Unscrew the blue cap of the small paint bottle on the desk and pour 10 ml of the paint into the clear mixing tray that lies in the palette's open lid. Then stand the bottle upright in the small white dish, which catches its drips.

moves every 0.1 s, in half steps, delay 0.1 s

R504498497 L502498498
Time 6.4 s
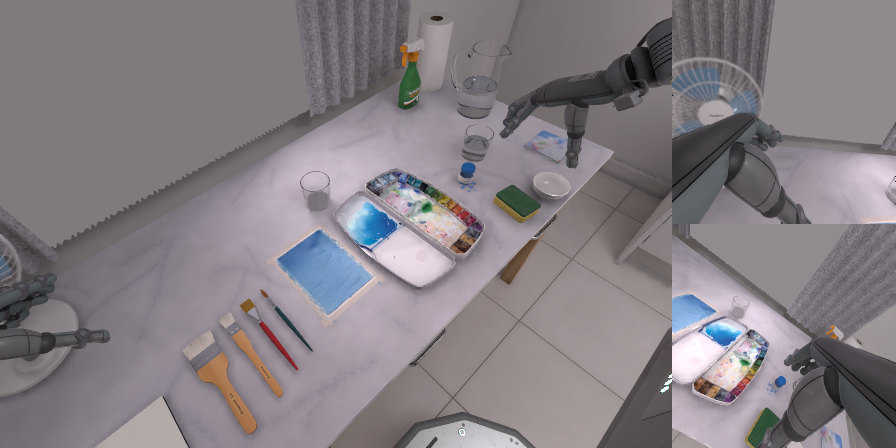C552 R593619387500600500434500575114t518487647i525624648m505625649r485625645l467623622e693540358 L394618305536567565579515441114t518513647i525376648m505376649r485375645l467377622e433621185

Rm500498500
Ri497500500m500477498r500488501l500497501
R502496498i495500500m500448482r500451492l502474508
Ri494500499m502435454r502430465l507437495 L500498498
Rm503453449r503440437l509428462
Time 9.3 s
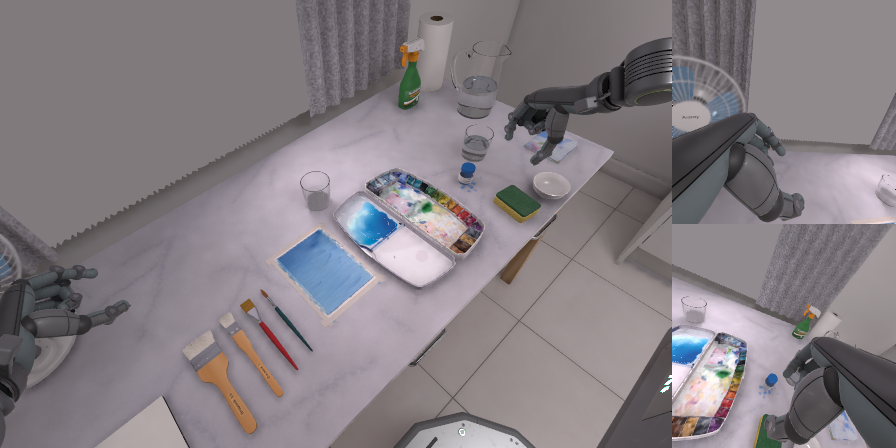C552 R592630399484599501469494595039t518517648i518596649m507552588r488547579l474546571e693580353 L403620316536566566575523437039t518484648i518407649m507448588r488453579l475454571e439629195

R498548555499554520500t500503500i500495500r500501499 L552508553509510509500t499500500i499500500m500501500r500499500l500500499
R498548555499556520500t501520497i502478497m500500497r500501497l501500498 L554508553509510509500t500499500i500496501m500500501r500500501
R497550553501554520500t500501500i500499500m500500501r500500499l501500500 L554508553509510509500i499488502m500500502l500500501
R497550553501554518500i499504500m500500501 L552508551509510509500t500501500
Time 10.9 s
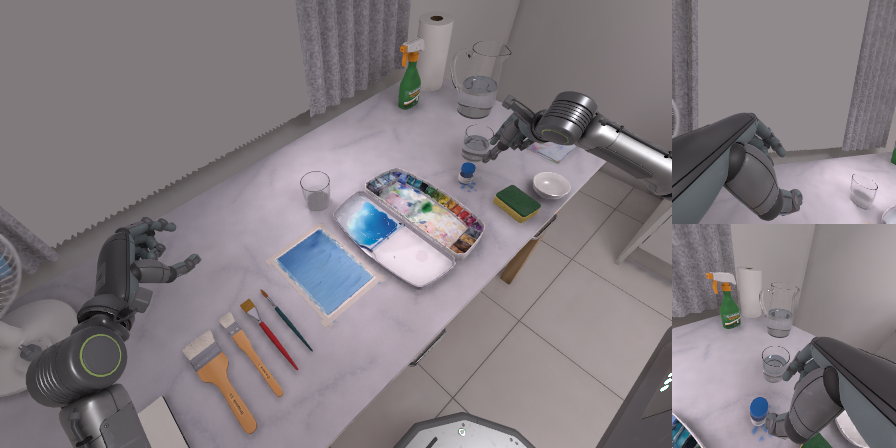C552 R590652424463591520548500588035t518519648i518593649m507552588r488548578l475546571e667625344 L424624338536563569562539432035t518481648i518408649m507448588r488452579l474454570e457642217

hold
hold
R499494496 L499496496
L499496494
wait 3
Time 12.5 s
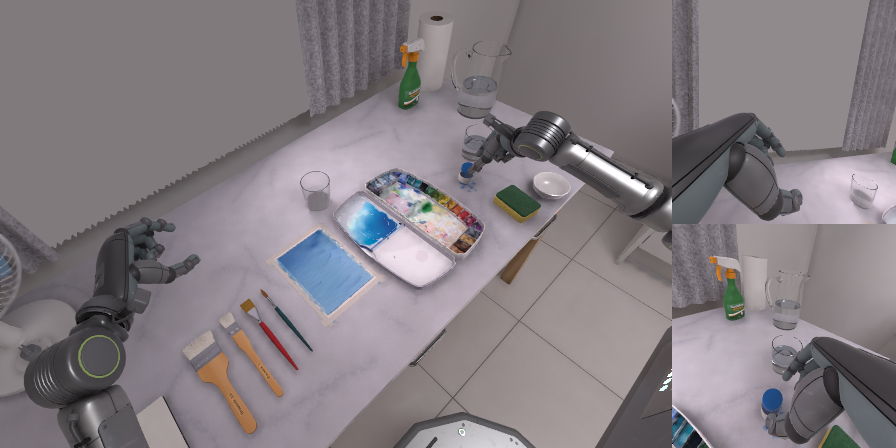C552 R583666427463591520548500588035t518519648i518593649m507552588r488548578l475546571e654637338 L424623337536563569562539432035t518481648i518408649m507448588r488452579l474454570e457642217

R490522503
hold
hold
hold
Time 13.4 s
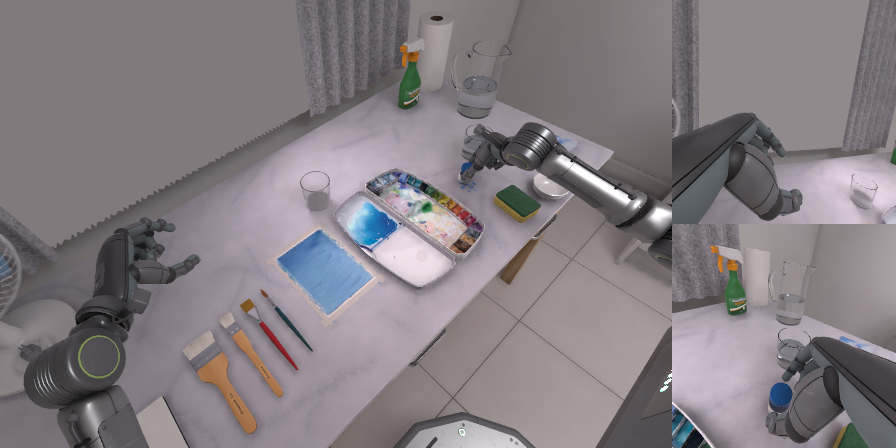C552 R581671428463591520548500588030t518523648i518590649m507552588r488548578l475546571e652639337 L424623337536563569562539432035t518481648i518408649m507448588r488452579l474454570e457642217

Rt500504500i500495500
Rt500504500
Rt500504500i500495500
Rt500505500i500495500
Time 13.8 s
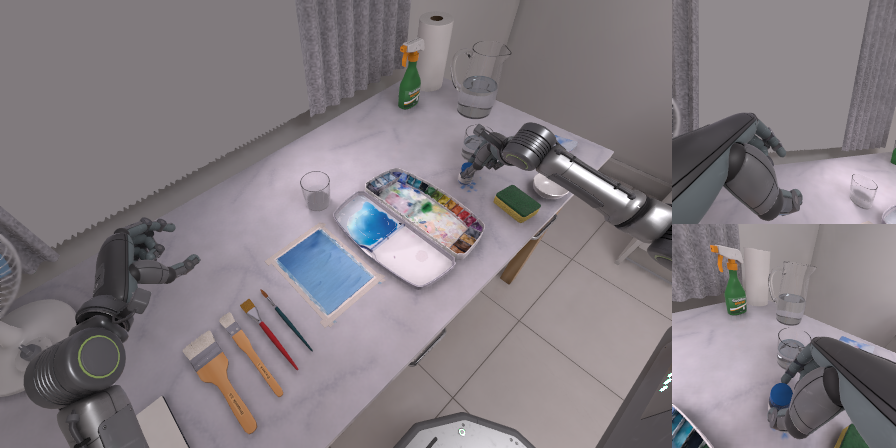C552 R581671429463591520548500588023t518528648i518585649m507552588r488548578l475546571e652639337 L424623337536563569562539432035t518481648i518408649m507448588r488452579l474454570e457642217

Rt500505500
Rt500505500i500495500
Rt500509498i501491498
Rt502528491i504472491m500500497r500500497l500501497
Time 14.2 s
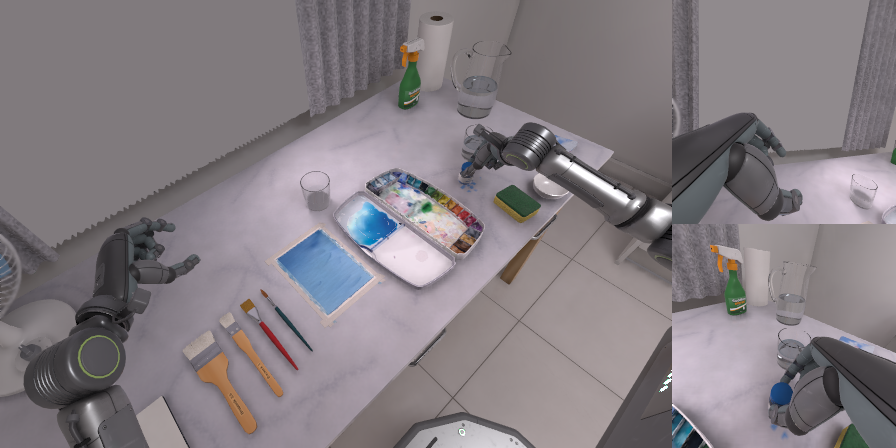C552 R581671429463591520548500588018t518531649i518582650m507552588r488548578l475546571e652639337 L424623337536563569562539432035t518481648i518408649m507448588r488452579l474454570e457642217

Rt505545479i508456479m500500496r500500496l501500497
Rt506550475i508452475l501501497
Rt506550475i509450474m500500496r500500497l501501497
Rt506548476m500500496r500500497l501501497
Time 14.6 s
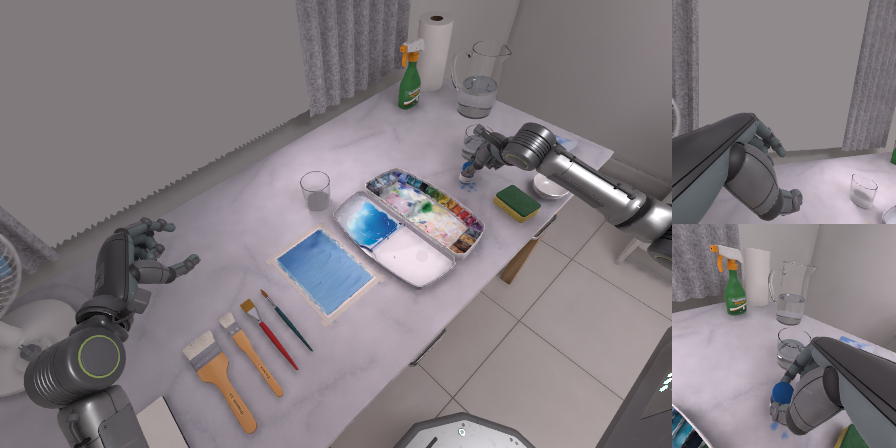C552 R581671429463591520548500588013t519536647i518581649m507552585r488548575l475547568e652639337 L424623337536563569562539432035t518481648i518408649m507448588r488452579l474454570e457642217

Rt505540482i508453478m500500496r500500497
Rt503532487i506458483m500500496r500501497l500500497
Rt502525491i505465488m500500496r500501497
Rt502519494i504472491r500501497l500500497
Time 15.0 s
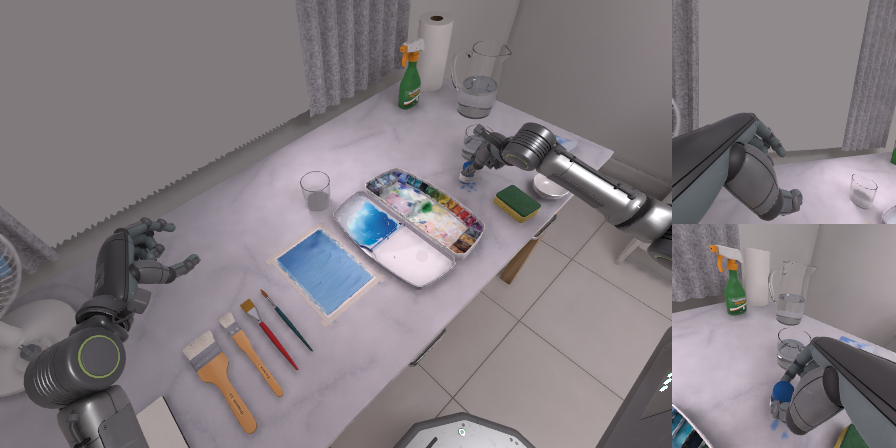C552 R581671429463591520548500588013t518536647i519582649m507552579r488548571l475548564e652639337 L424623337536563569562539432035t518481648i518408649m507448588r488452579l474454570e457642217

Rt502522493i503474492m500500497r500501497l500501497
R499490496
R499478496m500501498r499501498
R500454498
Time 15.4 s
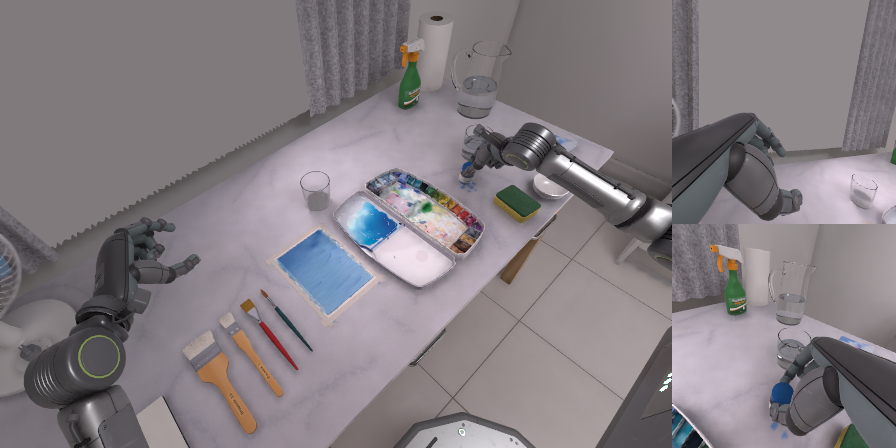C552 R581670429463591520548500588015t518533648i519580649m507552576r489549568l474549561e652638337 L424623337536563569562539432035t518481648i518408649m507448588r488452579l474454570e457642217

R500428498
R491398495500502500500m500501499r500502499l500501500
R479370491t503529490i503472490
R451360483501498504500t504534487i504467487
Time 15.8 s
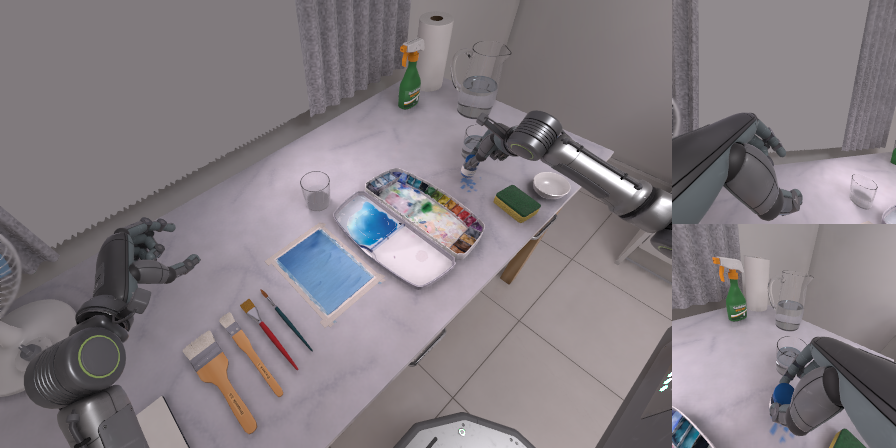C552 R581659428463591521549500587015t518534648i519579649m507553575r488551567l474549561e654633344 L424623337536563569562539432035t518481648i518408649m507448588r488452579l474454570e457642217

R420368475503492510500t505539484i506462484
R386396466504486516500t505543481i508458481
R363426461505484520500t506547477i509454477
R348452457505484522500t507549475i509453474
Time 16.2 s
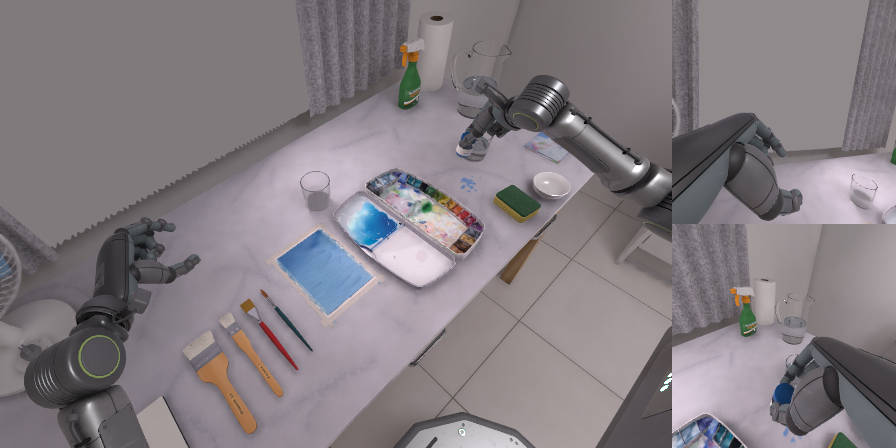C552 R568640425457588521545501589014t518535648i519579649m507554574r488551566l474550561e643633351 L424623337536563569562539432035t518481648i518408649m507448588r488452579l474454570e457642217

R342468456505484522500
R340476454505484522500t507547476i509451474 L505500505
R340480456505484522500 L513502520
R340482456505484522500t505544478i510449474 L524504543
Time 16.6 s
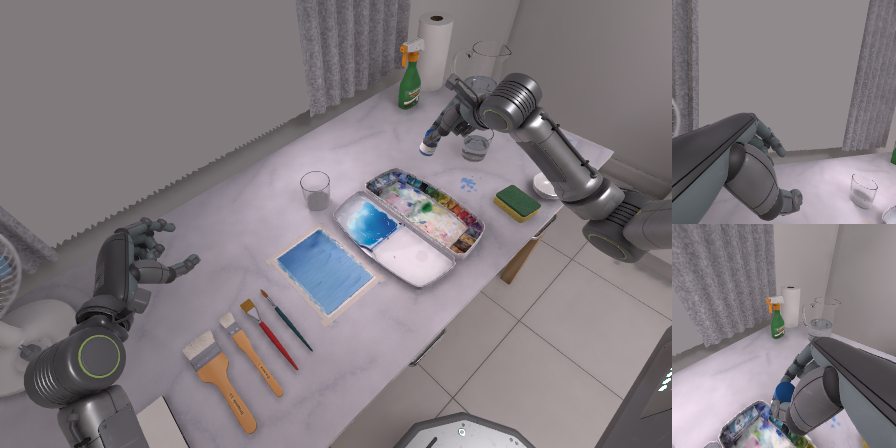C552 R542634418446582518537503593012t519538647i518581648m507554574r488551566l474550561e618642346 L424623338536563569562539432035t518481648i518408649m507448588r488452579l474454570e457642218

R340484456505484522500 L536506568
R340484456505484522500 L544508585
R340482456505484523500 L548510594
R340482456507484523500 L550512598
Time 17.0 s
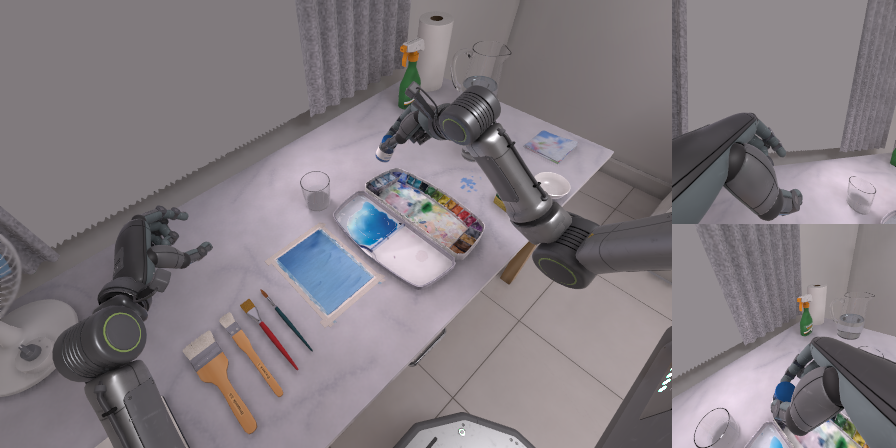C552 R516632411435575515528505596012t519538647i518581648m507554574r488551566l474550561e594646336 L429625349536562569562539432035t518481648i518408649m507448588r488452579l474454570e464643231

R340482454507484523500 L551510600
R342484454507484521500 L552512600
R342484456505484522500 L552512600
R344484457505484522500 L552512598
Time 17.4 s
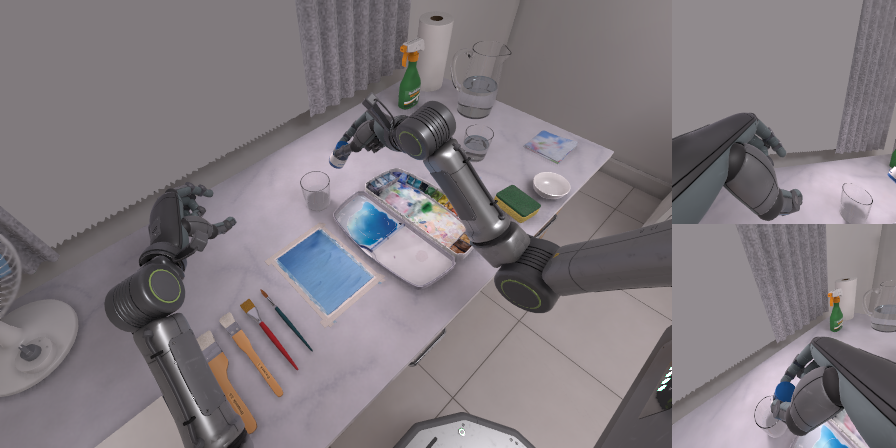C552 R489629403426566511519504598012t518538647i518581648m507554574r488551566l474550561e575645325 L437627365537562569562539432035t518481648i518408649m507448588r488452579l474454570e473641245

R353484460505486522500 L552510598
R372486464505488520500 L547510588
R399488470504490516500 L539508573
R432492479 L527504549
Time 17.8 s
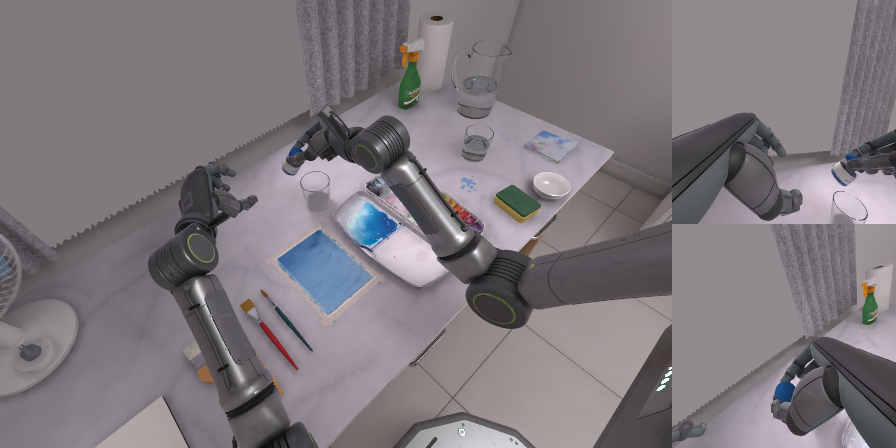C552 R465627397418558506510504599012t518538647i518581648m507554574r488551566l474550561e562641319 L444630381537562569562539432035t518481648i518408649m507448588r488452579l474454571e479637257

R466494489501496506500 L516500526
L507498509502498500500
hold
L502498498
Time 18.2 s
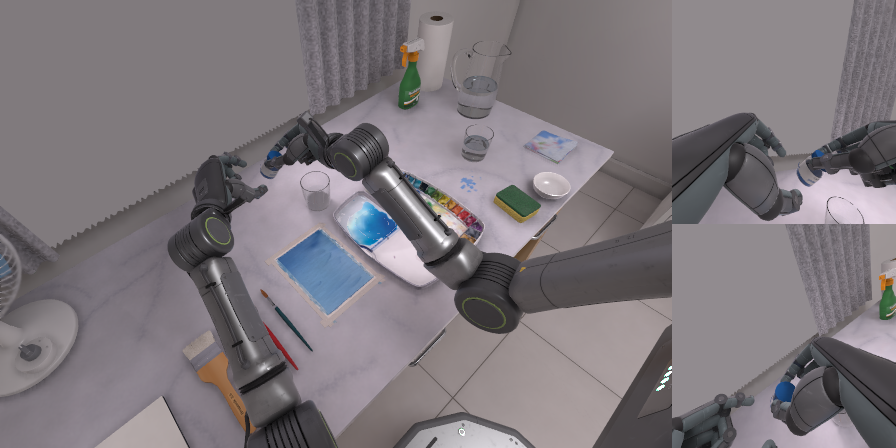C552 R459626395417555505508503600012t518538647i518581648m507554574r488551566l474550561e559640318 L447630386536562569562539432035t518481648i518408649m507448588r488452579l474454570e481636259

hold
hold
hold
R504498499
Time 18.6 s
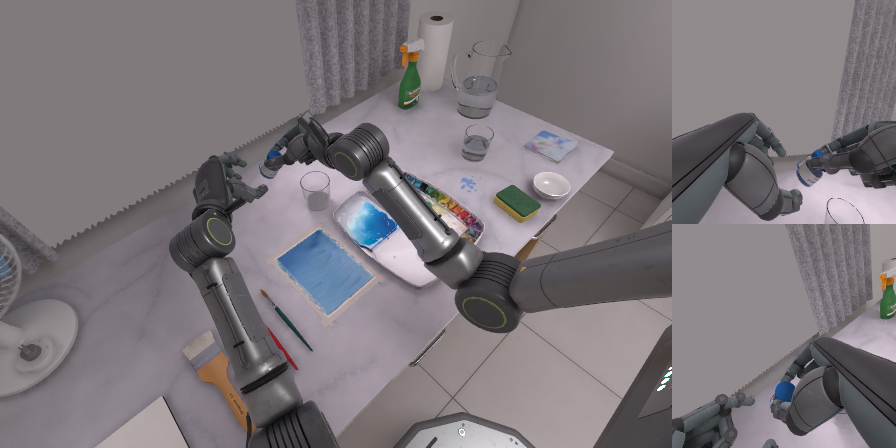C552 R459626395416555505508504600012t518538647i518581648m507554574r488551566l474550561e560640318 L447630386536562570562539433035t518481648i518408649m507448588r488452579l474454570e481636259

R504500499
hold
hold
hold
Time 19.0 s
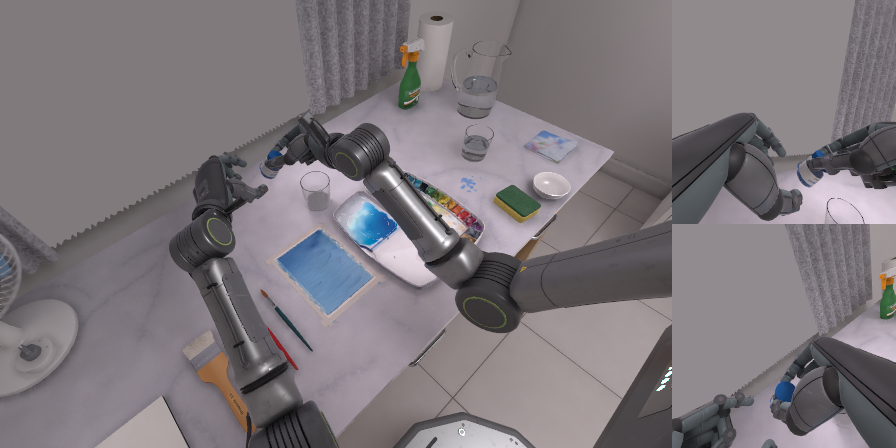C552 R459626395416555505508504600012t518538647i518581648m507554574r488551566l474550561e560640318 L447630386536562570562539433035t518481648i518408649m507448588r488452579l474454571e481636259

hold
L509502507500502500500
L521506517502502502500
L533514532504504501500
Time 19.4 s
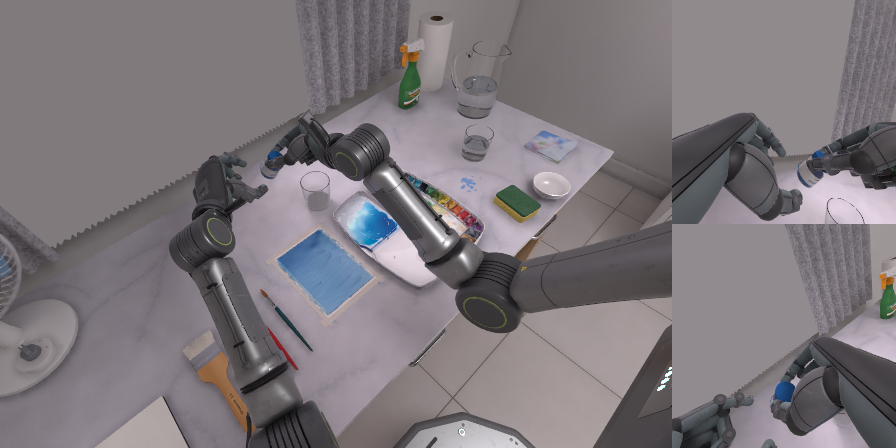C552 R459626395416555505508504600012t518538647i518581648m507554574r488551566l474550561e560640318 L447630386536562569562539432035t518481648i518408649m507448588r488452579l474454570e481636260

L542518540504504501500
L542518540
L535514533
L528510526
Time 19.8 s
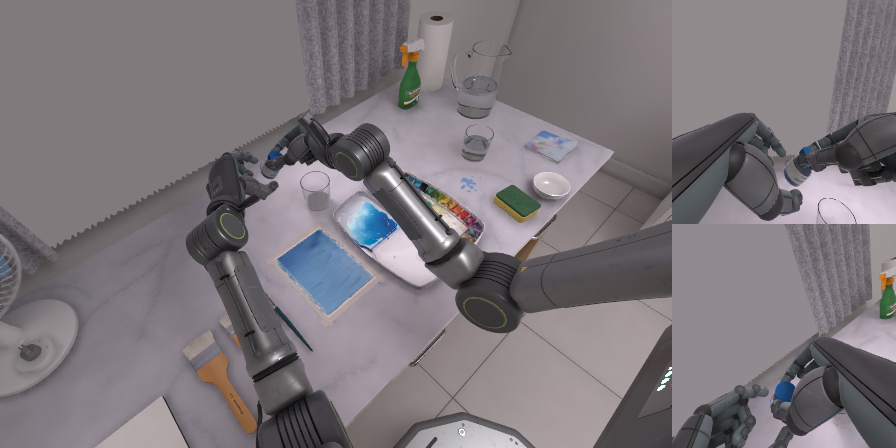C552 R459626395416555505508504600012t518538647i518581648m507554574r488551566l474550561e560640318 L453633393537561570560541432035t518481648i518408649m507448588r488452579l474454571e485634264

L521508519
L514504512
hold
hold
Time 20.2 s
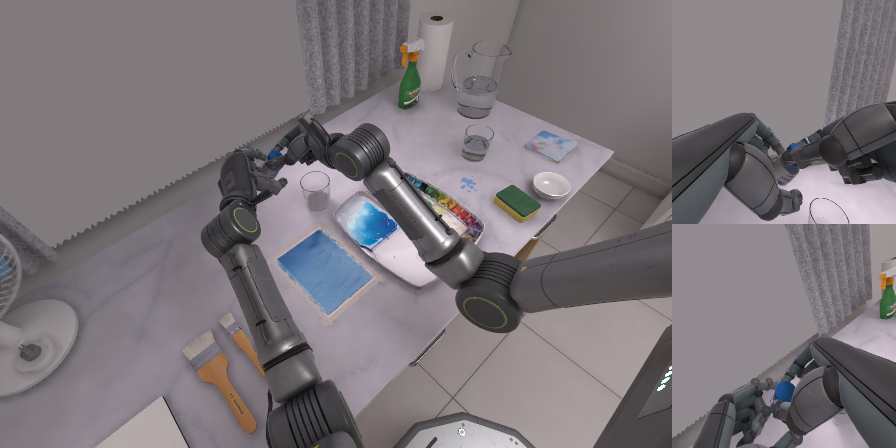C552 R459626395416555505508504600012t518538647i518581648m507554574r488551566l474550561e560640318 L456635396537561570560541432035t518481648i518408649m507448588r488452579l474454571e487633266

Lt500497500i500502500
Lt500494500i500505500
Li500505500
Lt500495500i500506500
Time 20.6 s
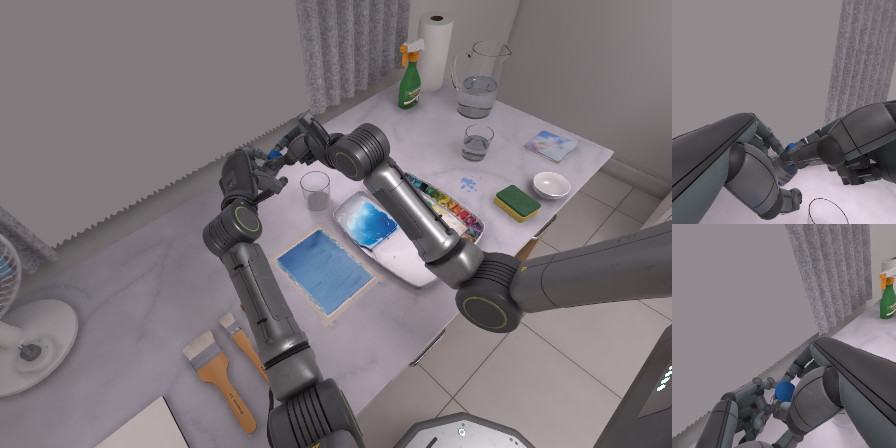C552 R459626395416555505508504600012t518538647i518581648m507554574r488551566l474550561e560640318 L456635396537561570560541432030t518477648i518411650m507448588r488452579l474454570e487633266

Lt500496500i500506500
Rt505543479i510448473 Lt500496500i500506500
Lt500496500i500506500
Lt500496500i500506500
